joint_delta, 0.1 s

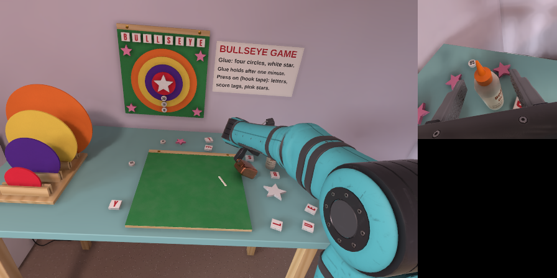R joints -26 1 114 -66 62 -76, 708 114 86, 60 -61 -52, -71 -70 0, 68. Camera -145 188 600, 84 18 -52, 25 -96 8

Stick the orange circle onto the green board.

R497498499502504498500
